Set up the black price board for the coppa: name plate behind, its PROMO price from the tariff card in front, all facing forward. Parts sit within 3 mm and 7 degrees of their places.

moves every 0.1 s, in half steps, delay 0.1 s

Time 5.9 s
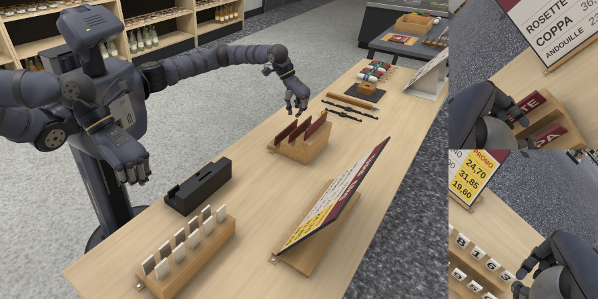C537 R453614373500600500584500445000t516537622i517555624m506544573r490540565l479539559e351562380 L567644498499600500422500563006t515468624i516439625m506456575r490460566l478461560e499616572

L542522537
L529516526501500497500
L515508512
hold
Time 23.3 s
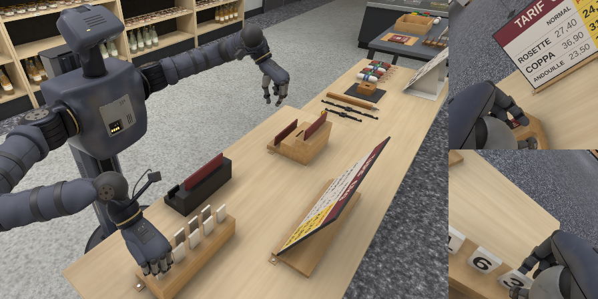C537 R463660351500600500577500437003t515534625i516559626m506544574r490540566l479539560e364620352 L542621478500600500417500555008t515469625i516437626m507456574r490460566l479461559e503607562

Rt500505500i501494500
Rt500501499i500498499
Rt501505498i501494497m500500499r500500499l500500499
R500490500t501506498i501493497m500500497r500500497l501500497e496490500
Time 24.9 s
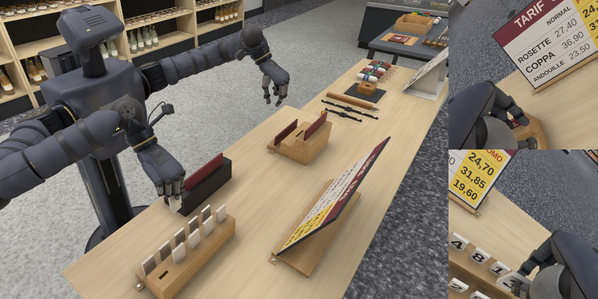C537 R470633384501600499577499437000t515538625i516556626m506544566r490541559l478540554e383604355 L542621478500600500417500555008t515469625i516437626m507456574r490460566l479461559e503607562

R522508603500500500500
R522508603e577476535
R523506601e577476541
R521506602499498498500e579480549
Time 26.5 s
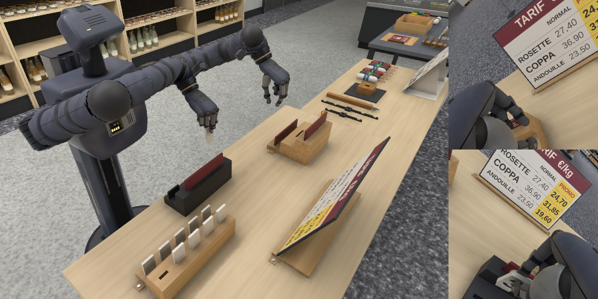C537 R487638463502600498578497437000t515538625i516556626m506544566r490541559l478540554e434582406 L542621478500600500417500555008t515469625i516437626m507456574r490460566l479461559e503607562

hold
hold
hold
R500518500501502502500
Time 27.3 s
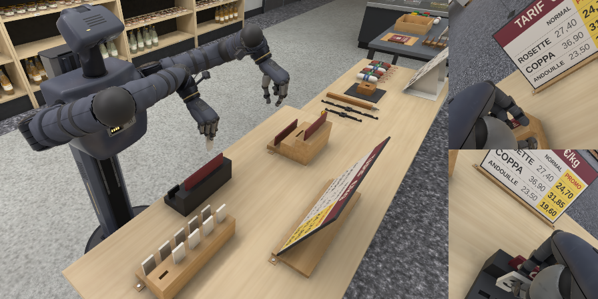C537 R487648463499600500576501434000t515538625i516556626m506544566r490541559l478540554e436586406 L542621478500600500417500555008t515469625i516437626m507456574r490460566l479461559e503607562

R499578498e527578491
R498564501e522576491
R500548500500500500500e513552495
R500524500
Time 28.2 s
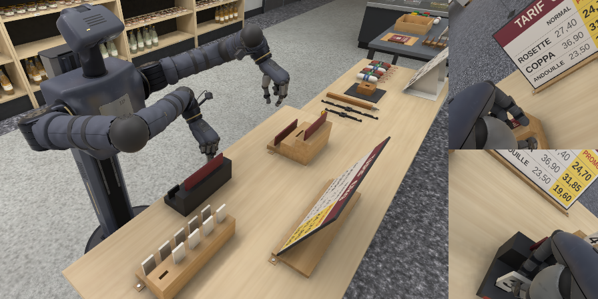C537 R487666463498600502574503433000t515538625i516556626m506544566r490541559l478540554e442603404 L542621478500600500417500555008t515469625i516437626m507456574r490460566l479461559e503607562

R500506500e502510499
R500508500e503520496
R500510500e503530494
R500514500t502507498r500501500e504524498
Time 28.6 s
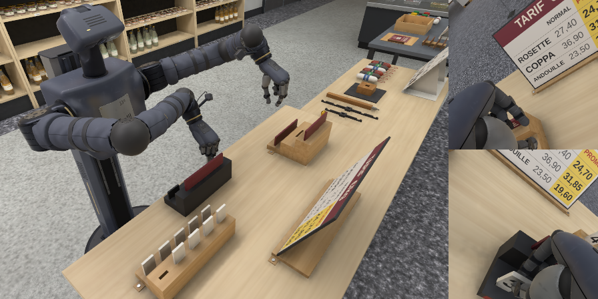C537 R487667463498600502574503433000t515538625i516556626m506544566r490541559l478540554e442606403 L542621478500600500417500555008t515469625i516437626m507456574r490460566l479461559e503607562

R500516500e503516501
R500514500e502512499
hold
hold
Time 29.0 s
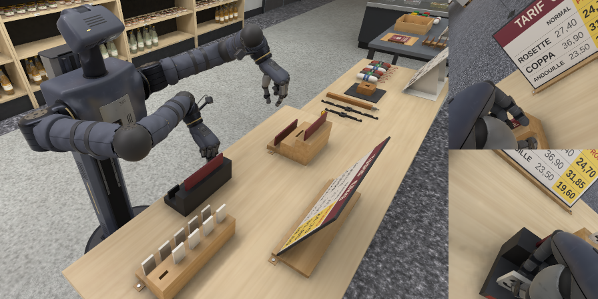C537 R487670463498600502574503433000t515538625i516556626m506544566r490542559l478540554e443610403 L542621478500600500417500555008t515469625i516437626m507456574r490460566l479461559e503607562

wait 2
Rt501503499i501495499
Rt500501500i500499500
Rt500499500i500501500
Rt500497500i500503500
Rt500496499i499504499
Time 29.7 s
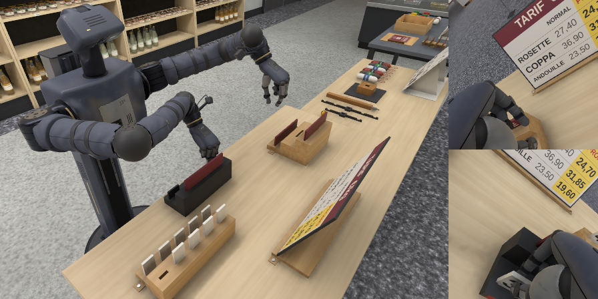C537 R487670463498600502574503433000t515536625i516557627m506544566r490542559l478540554e443610403 L542621478500600500417500555008t515469625i516437626m507456574r490460566l479461559e503607562

Rt500493499i499507499m500500502r500500502l500500501
Rt500495499r500498503l500499502
Rt500497500i500503500m500500502r500498503l501498503
Rm500500502r500498503l501498503
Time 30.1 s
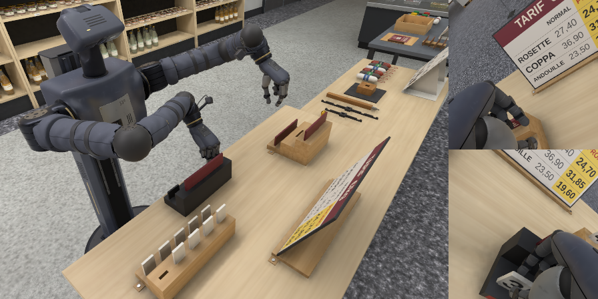C537 R487670463498600502574503433008t515530624i515563626m506544568r490540562l478540555e443610403 L542621478500600500417500555008t515469625i516437626m507456574r490460566l479461559e503607562

Rt500501500m500500502r500500502
R498490501t500501500m500500502r500500502l500500502
R498472501m500500502r500500502
R499446494m500500502r500500502
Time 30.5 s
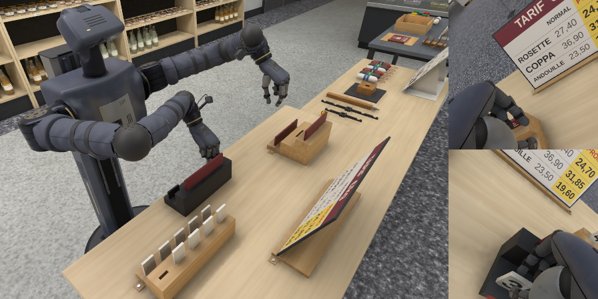C537 R487669463498600502574503433008t515531624i516563626m507544570r490540564l479538558e443610403 L542621478500600500417500555008t515469625i516437626m507456574r490460566l479461559e503607562

R500422482m500500502l500501501e483452484
R497414459500498500500m500500502e466428470
R493424434m500500502e453434448
R493442412e446462431
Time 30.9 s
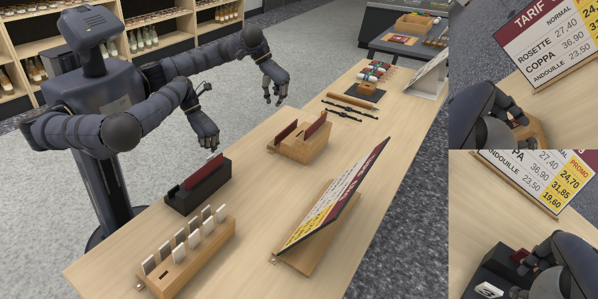C537 R487653457498600502575502434007t515531624i516563626m507544573r490540566l479539559e439600399 L542621478500600500417500555008t515469625i516437626m507456574r490460566l479461559e503607562

R492464398499498498500m500500501e442486422
R491482392e438500419
R492492389e435508421
R492500389498498501500e430512426
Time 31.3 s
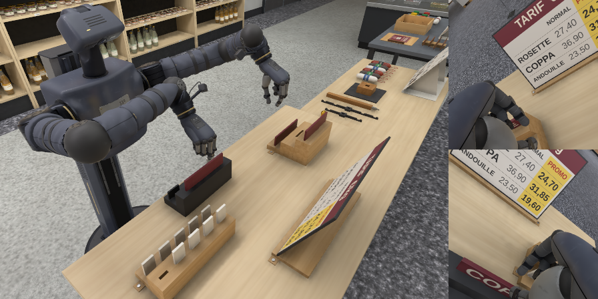C537 R485646435499600501575502434007t515531624i516563626m507544574r490540566l479539559e426595383 L542621477500600500417500555008t515469625i516437626m507456574r490460566l479461559e503607562

R490504390
R490504390499498498500
R491502392
R492502389
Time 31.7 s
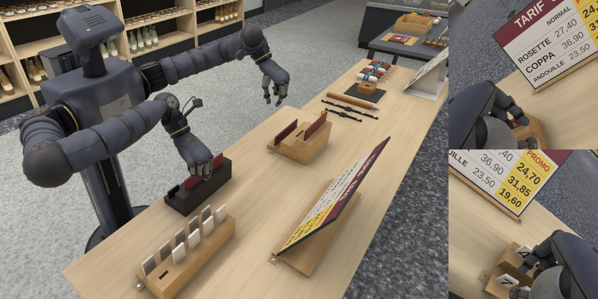C537 R483646411500600501577501436007t515531624i516563626m507544574r490540566l479539559e411598368 L542621478500600500417500555008t515469625i516437626m507456574r490460566l479461559e503607562

R492504389498498501500
R491510392
R491516392
R491526401499500498500
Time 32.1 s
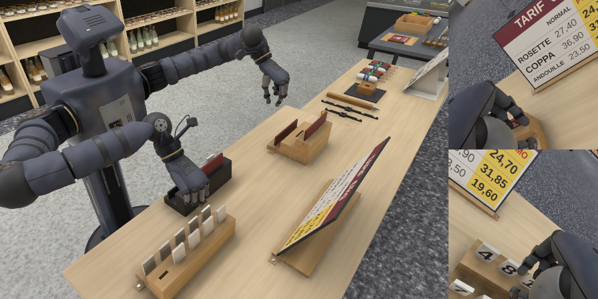C537 R482648387499600500577501436007t515531624i516563626m507544574r490540566l479539559e396604359 L542621478500600500417500555008t515469625i516437626m507456574r490460566l479461559e503607562

R494542420
R496552448
R498550479
R500534496
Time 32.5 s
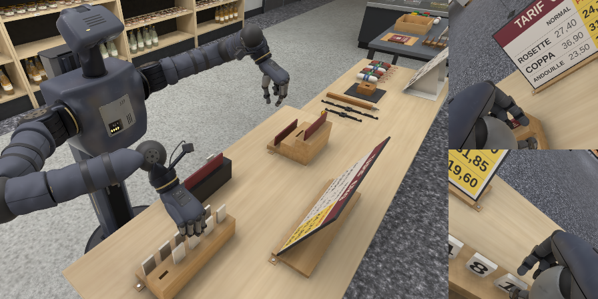C537 R480657372500600500577501437007t515531624i516563626m507544574r490540566l479539559e387611355 L541621477500600500417500555008t515469625i516437626m507456574r490460566l479461559e503607562

R501516502
hold
hold
R498498501500498500500
hold
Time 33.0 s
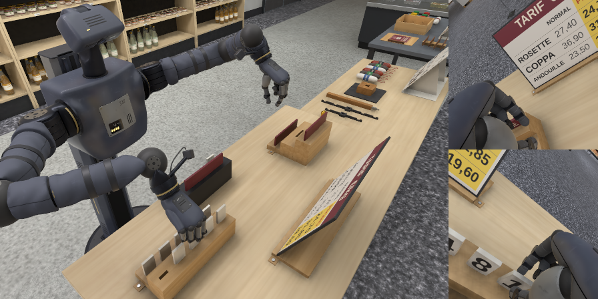C537 R481660372500600500577500436007t515531624i516563626m507544574r490540566l479539559e387613355 L541621478500600500417500555008t515469625i516437626m507456574r490460566l479461559e503607562

hold
Rt500504500i500494500
hold
Rt500504500i501493500
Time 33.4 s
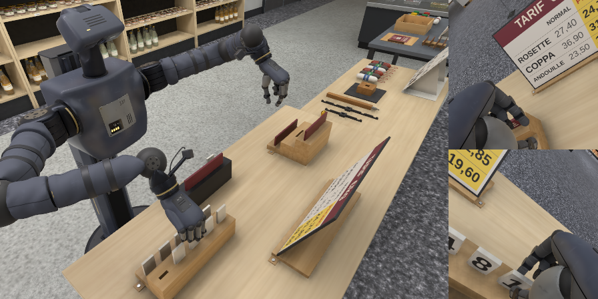C537 R480660372500600500578500437004t515533624i516560626m507544574r490540566l479539559e386613355 L542621478500600500417500555008t515469625i516437626m507456574r490460566l479461559e503607562

Rt500504500i501493500
Rt500504500i501494499
Rt500501500i500497499
Rt500504498i501493497r500501499
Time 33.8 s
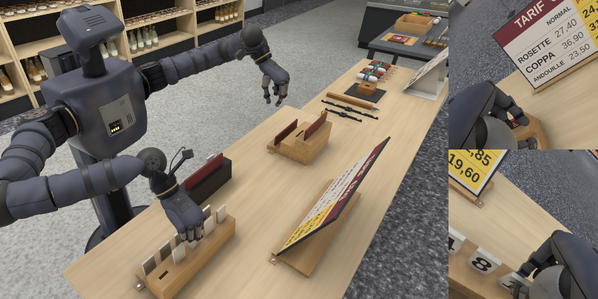C537 R480660372500600500578500437000t515535625i516554626m507544574r490540566l479539559e386613355 L542621478500600500417500555008t515469625i516437626m507456574r490460566l479461559e503607562

Rt501507498m500500497r500500497l500500498
R499490503i501496498l501500497
R499470503t501506498m500500497r500500497
R500444513t501507498m500500497r500500497l501501498e505472504
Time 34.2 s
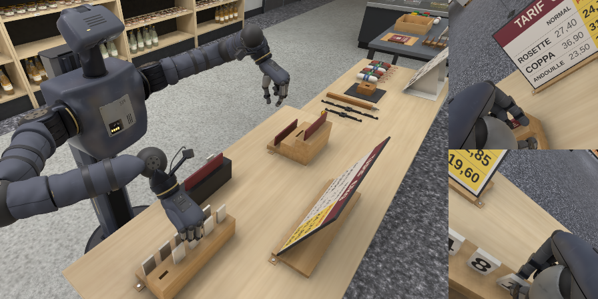C537 R481659372500600500578501437000t515535625i517552626m507544571r491540563l479539557e387613355 L542621477500600500417500555008t515469625i516437626m507456574r490460566l479461559e503607562

R499422532e512458510
R499424559m500500497r499501498l500501498e523458513
R501440585499500498500e540462520
R501460601e549464524
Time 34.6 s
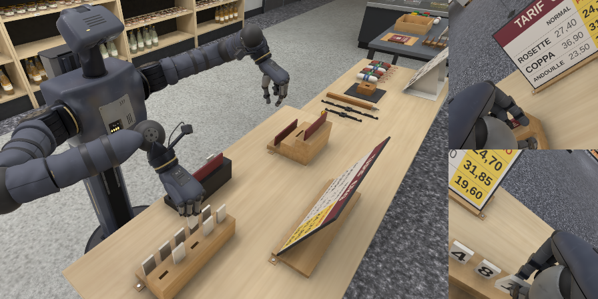C537 R480644381500600500578500437000t515534625i517552626m507544568r490540561l479540555e389605357 L541621478500600500417500555008t515469625i516437626m507456574r490460566l479461559e503607562

R501476610t501507498m500500499r500501499l500500499
R500488613
R500494613500500500500
R500496613
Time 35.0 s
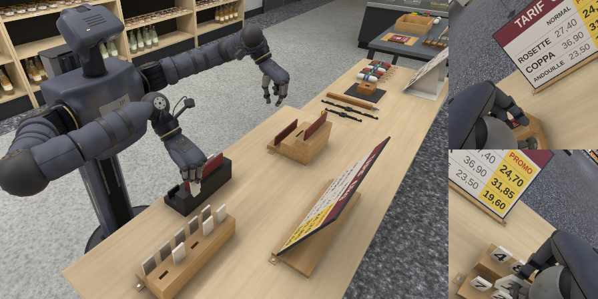C537 R480639405501600499578499437000t515534625i517551626m507544567r490541560l478540554e401599363 L542621478500600500417500555008t515469625i516437626m507456574r490460566l479461559e503607562

R501496614e571472555
R501496614499500498500e571470563
R500498613e570474570
R499498611e560464577
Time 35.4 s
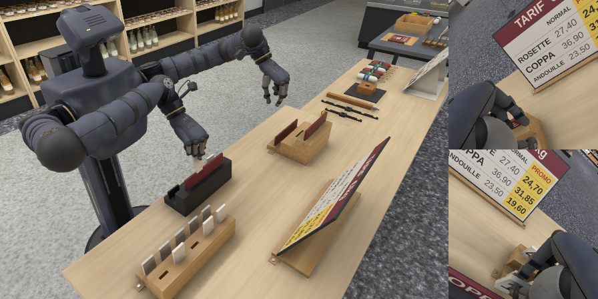C537 R481639429502600498578497437000t515534625i517551626m507544567r490541559l478540554e416593374 L542621478500600500417500555008t515469625i516437626m507456574r490460566l479461559e503607562

R501496607e549454583
R500496595e541466575
R498498575e533484559
R500500547
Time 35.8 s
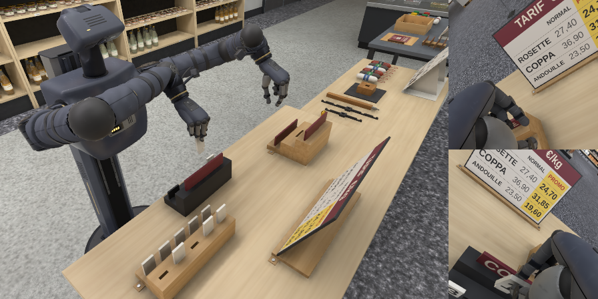C537 R481638451502600498577497437000t515534625i517551626m507544567r490541559l478540554e428586391 L542621478500600500417500555008t515469625i516437626m507456574r490460566l479461559e503607562

hold
R499498503
hold
hold
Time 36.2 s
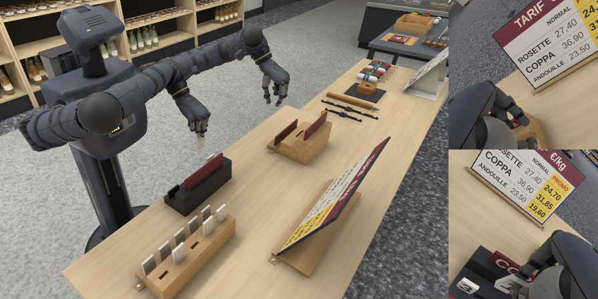C537 R481638455502600499577498437000t515534625i517551626m507544567r490541559l478540554e431585397 L542621477500600500417500555008t515469625i516437626m507456574r490460566l479461559e503607562

R503514494501500502500
R508534489504502503500
R508558489506506508500
R503578494507508510500
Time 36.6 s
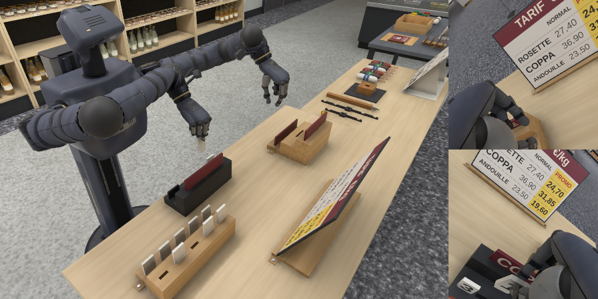C537 R481643454500600500577500436000t515534625i517551626m507544567r490541559l478540554e431587395 L541621478500600500417500555008t515469625i516437626m507456574r490460566l479461559e503607562

R502584499505504506500
R500580500504502503500e515538499
R499566498
R497550499500500500500
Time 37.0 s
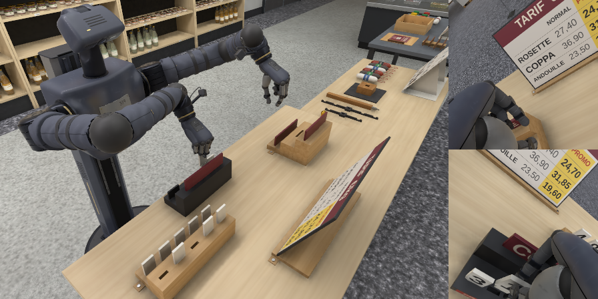C537 R482660454496600504574506433000t515534625i517551626m507544567r490541559l478540554e435596394 L542621478500600500417500555008t515469625i516437626m507456574r490460566l479461559e503607562

R498526501
R500508500
R500500500
hold
hold
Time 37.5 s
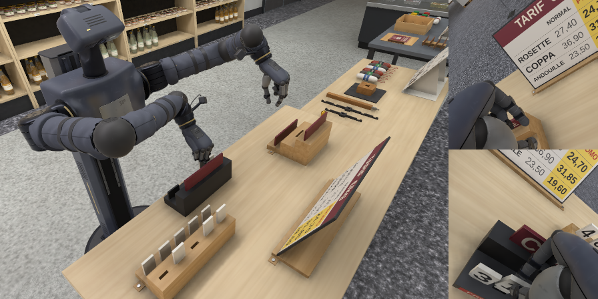C537 R482665454496600504575506434000t515534625i517551626m507544567r490541559l478540554e436600395 L542621478500600500417500555008t515469625i516437626m507456574r490460566l479461559e503607562

R500500500
R500502500500502500500
R498506501
R498510501
R500512500
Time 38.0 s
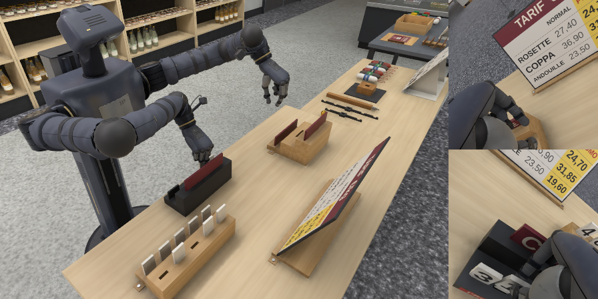C537 R482666454496600504574506433000t515534625i517551626m507544567r490541559l478540554e437600395 L542621478500600500417500555008t515469625i516437626m507456574r490460566l479461559e503607562

R500514500
R500514500
R500514500
hold
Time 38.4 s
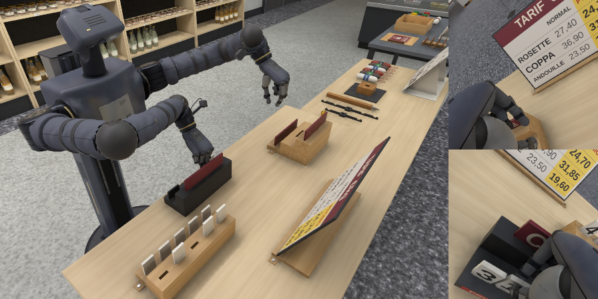C537 R482669454496600504574506433000t515534625i517551626m507544567r490541559l478540554e437602395 L542621478500600500417500555008t515469625i516437626m507456574r490460566l479461559e503607562

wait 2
Rt501506498i500499499
Rt500502500i500499500
Rt500499500i500501500
Rt500498500i500502501
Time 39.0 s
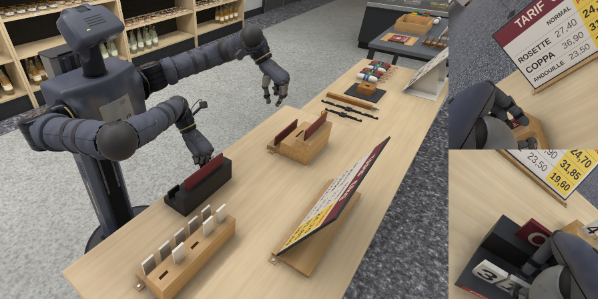C537 R482670454496600504574506433000t515533625i517552626m507544567r490541559l478540554e437603395 L542621478500600500417500555008t515469625i516437626m507456574r490460566l479461559e503607562

Rt500497500i499504501
Rt500496499i499506501
Rt500493500i498513500m500500503r500500502l500500502
R498500501t500497500i499511500m500500505r500499505
